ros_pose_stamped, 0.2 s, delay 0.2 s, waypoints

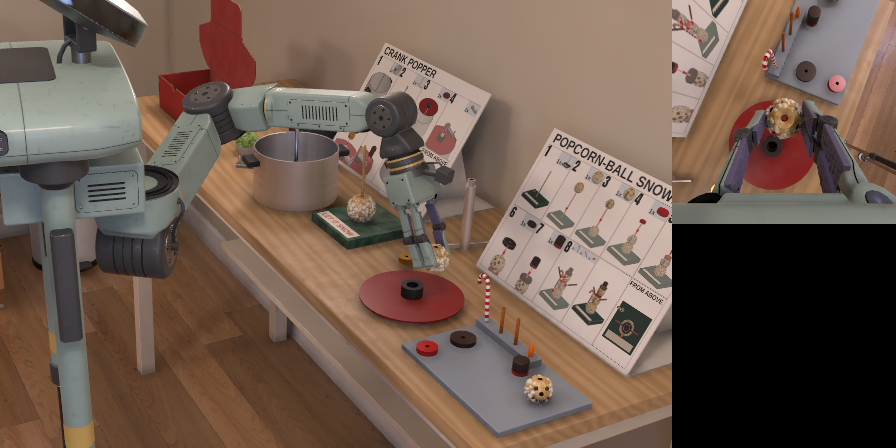R 717 -51 125, 22 -37 -90, -85 -52 0, 45. Base. Camera 25 -1491 914, 30 85 -42, 95 -32 4
pose: {position: {x: 0.7174, y: -0.0511, z: 0.1249}, orientation: {x: 0.851, y: -0.476, z: 0.194, w: 0.111}}
gripper: {position: 0.0447}
base: {forward: 0.0000, left: 0.0000, turn_left: 0.000}

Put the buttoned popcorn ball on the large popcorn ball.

pose: {position: {x: 0.7144, y: 0.0343, z: 0.1549}, orientation: {x: 0.945, y: -0.242, z: 0.214, w: 0.055}}
gripper: {position: 0.0367}
base: {forward: -0.0001, left: -0.0004, turn_left: 0.000}
